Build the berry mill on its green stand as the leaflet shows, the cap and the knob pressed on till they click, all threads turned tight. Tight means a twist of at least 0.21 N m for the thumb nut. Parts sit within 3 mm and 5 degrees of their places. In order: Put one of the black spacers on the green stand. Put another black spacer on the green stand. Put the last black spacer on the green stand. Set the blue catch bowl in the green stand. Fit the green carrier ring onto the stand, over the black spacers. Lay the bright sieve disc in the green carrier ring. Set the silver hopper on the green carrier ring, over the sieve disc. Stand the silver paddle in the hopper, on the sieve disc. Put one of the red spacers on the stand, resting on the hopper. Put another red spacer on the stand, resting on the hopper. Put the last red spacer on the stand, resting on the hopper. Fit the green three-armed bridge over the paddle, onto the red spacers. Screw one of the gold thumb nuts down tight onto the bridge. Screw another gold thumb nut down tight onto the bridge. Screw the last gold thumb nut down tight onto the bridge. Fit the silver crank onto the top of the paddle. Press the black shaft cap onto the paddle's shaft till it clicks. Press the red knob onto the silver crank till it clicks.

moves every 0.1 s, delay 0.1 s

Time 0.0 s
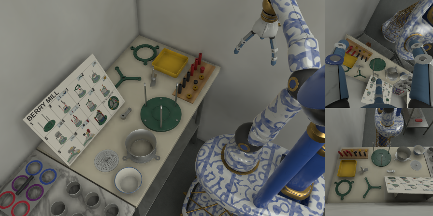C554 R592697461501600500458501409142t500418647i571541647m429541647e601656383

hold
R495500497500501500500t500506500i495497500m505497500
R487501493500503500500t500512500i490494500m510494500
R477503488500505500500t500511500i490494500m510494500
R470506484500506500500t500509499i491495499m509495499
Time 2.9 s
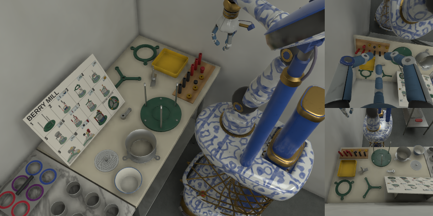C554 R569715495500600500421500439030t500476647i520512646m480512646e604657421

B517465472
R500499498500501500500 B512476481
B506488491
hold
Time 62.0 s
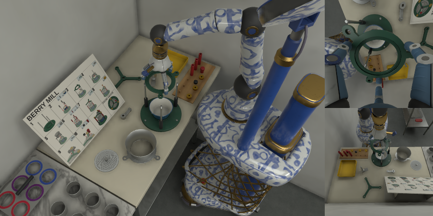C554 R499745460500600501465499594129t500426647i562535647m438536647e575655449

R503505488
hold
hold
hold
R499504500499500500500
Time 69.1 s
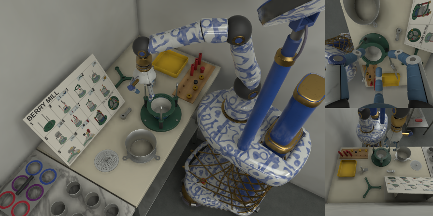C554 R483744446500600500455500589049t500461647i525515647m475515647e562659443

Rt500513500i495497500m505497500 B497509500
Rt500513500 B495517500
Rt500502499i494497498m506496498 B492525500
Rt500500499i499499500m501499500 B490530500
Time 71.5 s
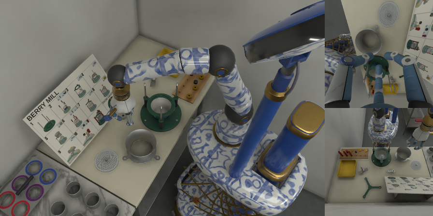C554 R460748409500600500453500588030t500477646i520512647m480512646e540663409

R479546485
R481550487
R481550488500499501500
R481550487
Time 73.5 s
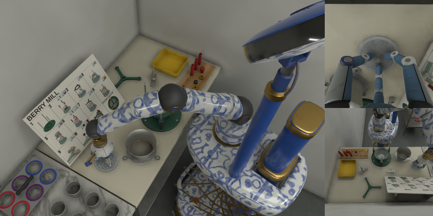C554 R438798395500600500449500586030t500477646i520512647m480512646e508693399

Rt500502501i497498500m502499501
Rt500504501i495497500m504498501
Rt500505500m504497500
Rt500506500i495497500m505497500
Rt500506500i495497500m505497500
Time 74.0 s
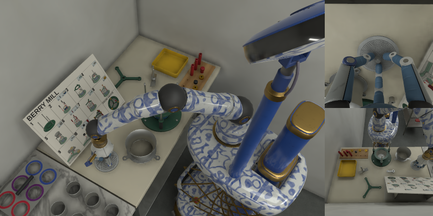C554 R438798395500600500449500586022t500481647i516509647m483510647e508693399

Rt500505500i495497500m505497500
Rt500506500i495497500m506497500
Rt500506499i495497499m506497499
Rt500502499i498499499m502499499
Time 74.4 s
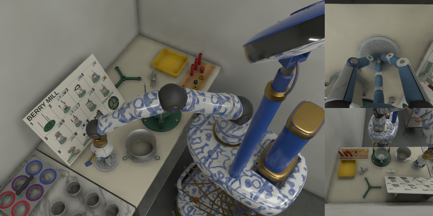C554 R438798395500600500449500586009t500487647i511506647m489507647e508693399

Rt500505497i493496496m507496496
Rt500509494i488493492m512493492
Rt500512494i485491491m515491491
hold
Ri486492492m513492492
hold
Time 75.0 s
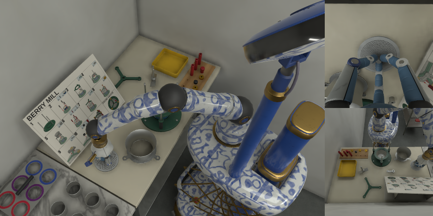C554 R438798395500600500449500586008t500488647i510506647m490506647e508693399

hold
R501489500
R501477500
R501464500
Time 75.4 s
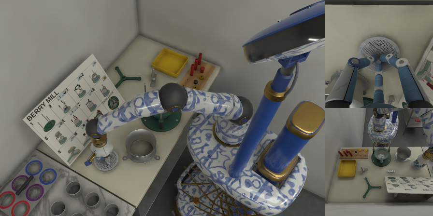C554 R438794394500600500449500586008t500488647i510506647m490506647e510690399

R501457501
R504451504
R509450509
R516453517500500500500
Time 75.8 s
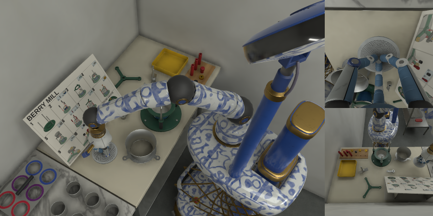C554 R441771397499600500449500586008t500488647i510506647m490506647e517681402

R523460524
R529469530500499499500e529473512
R533476535
R535480537500499499500
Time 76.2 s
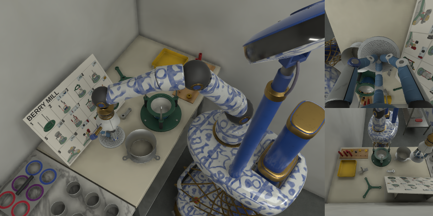C554 R454759410499600500448500585008t500488647i510506647m490506647e530669407

R536481538500498499500
R536482537
R536482537501499499500
R535482537501499499500i487491492m513491492
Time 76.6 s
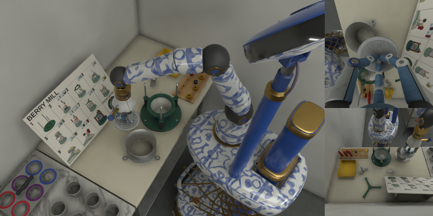C554 R469751425499600500446499584008t500488647i510506647m490506647e544661414

R535482538
R535483537500499499500
R536483537500498499500
R536483538
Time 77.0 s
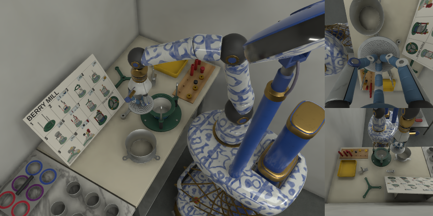C554 R482744439499600500445499583008t500488647i510506647m489506647e558656419

R535486538
R533500536501499499500
R530517531
R520534521500499499500
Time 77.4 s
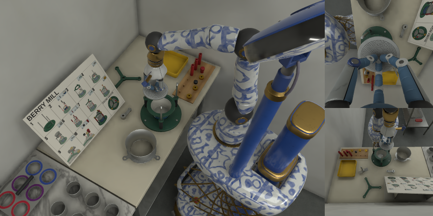C554 R498746455499600500443500582008t500488647i510506647m489506647e568654422

R509545511
R502548504
R500544501
R501535500
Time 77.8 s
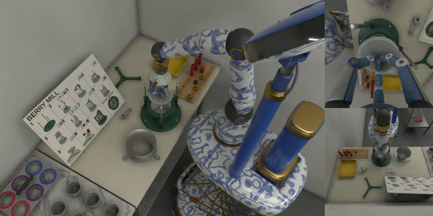C554 R499764457500600499443501582008t500488647i510506646m489506647e558656423

R500525500
R500513499
hold
hold
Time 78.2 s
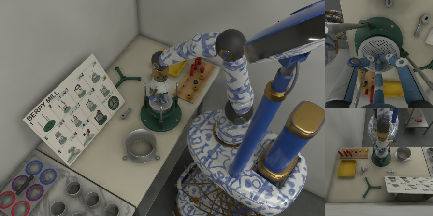C554 R499771456500600500443500582008t500488647i510506646m489506647e554657423

hold
R501504501
R502509501500501499500
R501510501
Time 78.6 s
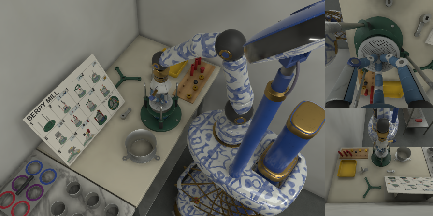C554 R500773457500600500443500582008t500488647i510506646m489506647e553658424

R500507501
R500506500
R501506500
R500507500e494502497
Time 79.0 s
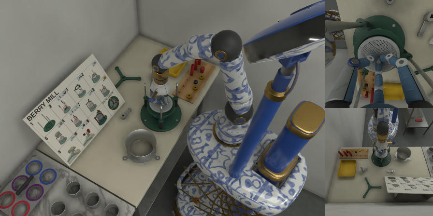C554 R500776457501600500444501583008t500488647i510506646m489506647e550658424

R500506500
R500504500
hold
hold
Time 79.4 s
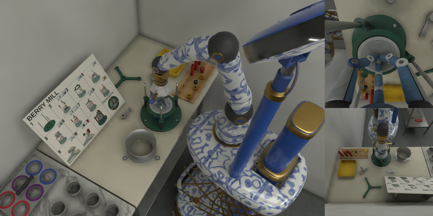C554 R500778457501600500444501583011t500486647i511507647m488507647e548659423

hold
Rt500506497i494495496m507496496
Rt500500501i499500500m501500500
Rt500499500i501500500m499500500
Rt500499500i501501500m499501500
Rt500498499i502501499m498501499
Rt500497499i502501499m498501499
Rt500492500i507504500m493504500
hold
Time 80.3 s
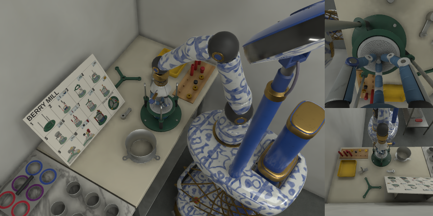C554 R500778457501600500444501583017t500482647i514508646m486508646e548659423

Rt500496500m496503500
hold
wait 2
R500497500
R500493499
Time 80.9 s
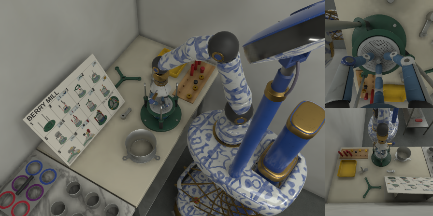C554 R500778457501600500444501583027t500479647i518511647m482511646e549659423

R500491499
R499490499
R499488498
R499486496
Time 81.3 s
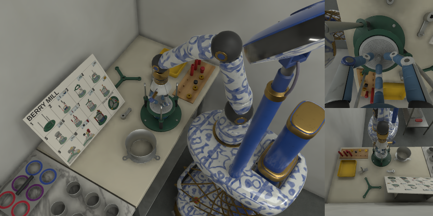C554 R499774456501600500444500583027t500479647i519511647m482511646e552658423

R499485495
R498484495t500497500i503501500m497501500
R498483496t500492500i507504500m492504500
R497481495t500487500i512507500m488507500
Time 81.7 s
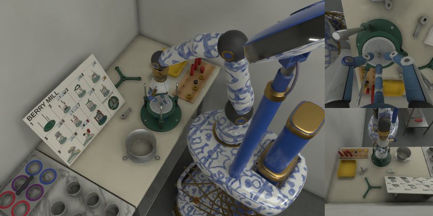C554 R499767455500600500444500583030t500477647i520511647m480512646e557656422

R498480494t500484500i515509500m485508500
R498480494500499500500t500482500i516509500m484509500
R498481495t500482500i516509500m484509500
R497480494t500482500i516509500m484509500
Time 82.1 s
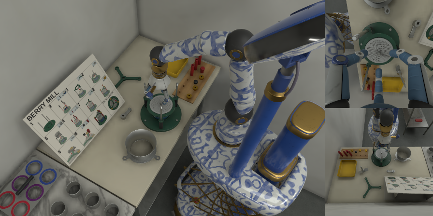C554 R498759452500600500443500582069t500457647i536521647m463521646e562655422

R497480493t500483500i516509500m484509500
R497481492t500483500i516509500m484510500
R495483490t500482500i516509500m484510500
R494485488t500484500i516509499m484509500
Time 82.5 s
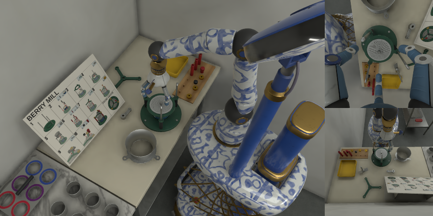C554 R496750449500600500443500582114t500435647i556532647m444532647e566655421

R494488485t500489500i512507499m488507500
R493493483t500492499
R492499482i503502500m498501500
R492505483t500498500
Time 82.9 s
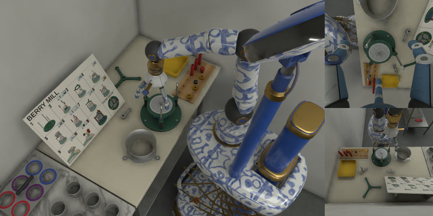C554 R493746442500600500443500582142t500419647i571541646m429541647e566655421

R493509484
R494512485
R494514486
R494515487
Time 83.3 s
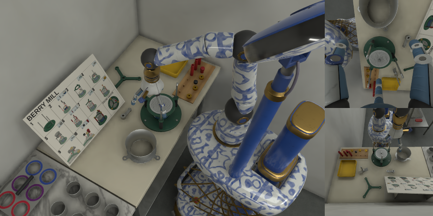C554 R490750436501600500443500582142t500418647i571541647m429541647e563655419

R494515487
R495516488
R495516488
R495516488
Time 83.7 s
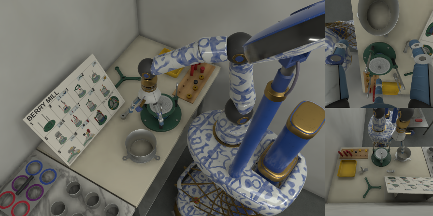C554 R487757430501600500443500582142t500418647i571541647m429541647e558656418

R495516488
R495516488
R495515488
R495515487
